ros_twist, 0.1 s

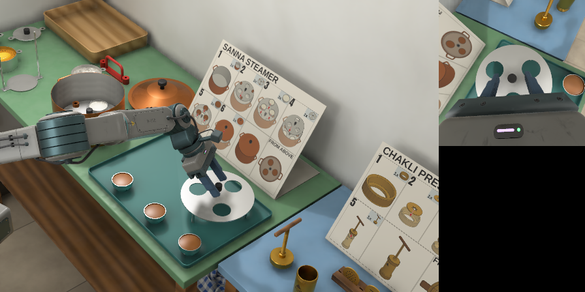R 518 -526 96, 14 -57 -81, -97 -23 0, 56. Camera -628 -1066 1271, 70 33 -64, 49 -87 8

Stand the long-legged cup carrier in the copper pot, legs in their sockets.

twist: {linear: {x: -0.003, y: 0.003, z: -0.030}, angular: {x: 0.00, y: 0.00, z: 0.00}}
gripper: {position: 0.042}
